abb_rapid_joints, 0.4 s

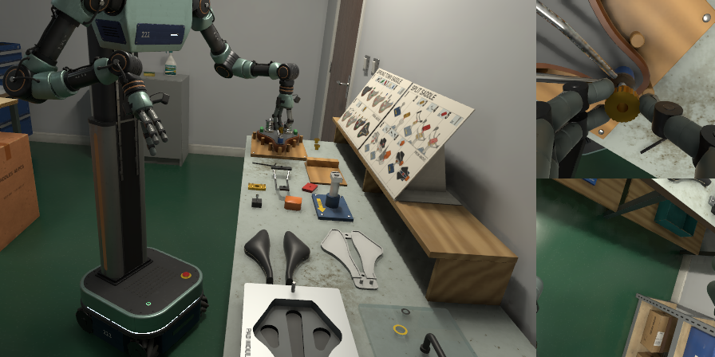R joints -28 26 143 7 -81 53, 380 -300 208, 55 -11 -83, 68 -51 52, 126, tips 0 -75 146, 12 74 147, -12 74 147. L joints -3 43 102 43 -96 164, 406 433 124, 0 0 -100, 91 -41 0, 19, tips 0 18 145, 12 -17 146, -12 -19 147. Torso joints 858. Base. Camera 1128 -1077 557, -42 83 -38, 87 48 9
T_ROB_R: MoveAbsJ [-27.8,26.4,143.2,6.7,-81.4,53.2], vmax, fine, tool0;
T_ROB_R: g_MoveTo 126.1;
T_ROB_R: Set_thumb [0.0,-74.9,145.6];
T_ROB_R: Set_index [11.5,73.7,146.7];
T_ROB_R: Set_middle [-11.5,73.7,146.7];
T_ROB_L: MoveAbsJ [-2.6,43.1,101.8,43.3,-96.1,164.0], vmax, fine, tool0;
T_ROB_L: g_MoveTo 18.9;
T_ROB_L: Set_thumb [0.0,18.2,145.3];
T_ROB_L: Set_index [11.5,-16.9,146.3];
T_ROB_L: Set_middle [-11.5,-18.8,146.6];
Set_torso [857.7];
Set_base [0.0,0.0,0.0];

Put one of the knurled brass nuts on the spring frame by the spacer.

T_ROB_R: MoveAbsJ [-27.7,26.0,143.1,6.5,-81.6,52.8], vmax, fine, tool0;
T_ROB_R: Set_index [11.5,73.6,146.8];
T_ROB_R: Set_middle [-11.5,73.6,146.8];
T_ROB_L: MoveAbsJ [-3.2,41.9,100.3,41.9,-94.2,163.3], vmax, fine, tool0;
T_ROB_L: g_MoveTo 4.1;
T_ROB_L: Set_thumb [0.0,5.2,140.5];
T_ROB_L: Set_index [11.5,-7.4,143.3];
T_ROB_L: Set_middle [-11.5,-7.9,143.2];
Set_base [-0.2,0.1,0.0];
